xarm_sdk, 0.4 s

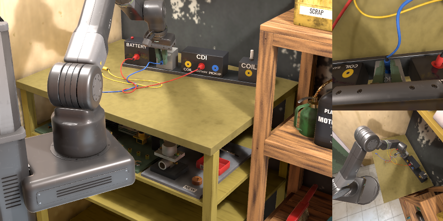R 569 494 57, 22 21 -95, -63 78 2, 12. Base. Camera -347 -1293 811, 42 80 -43, 89 -46 -1
arm.set_servo_cartesian([569.1, 493.9, 57.2, 178.6, 17.7, -141.5])
arm.set_gripper_position(90)
base.move(0.0, 0.0, 0.0)

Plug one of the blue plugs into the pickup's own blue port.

arm.set_servo_cartesian([575.9, 501.0, 57.7, 178.6, 18.2, -141.4])
arm.set_gripper_position(0)
base.move(-0.1, -0.1, 0.0)
